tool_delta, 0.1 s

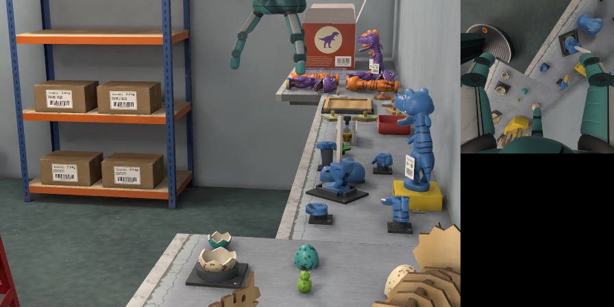R 91 163 1316, 0 100 0, 99 0 -12, 148, tips 0 -84 153, 73 42 153, -73 42 153. Base. Camera 457, 0 25 97, 100 1 0

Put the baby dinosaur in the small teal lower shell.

hold
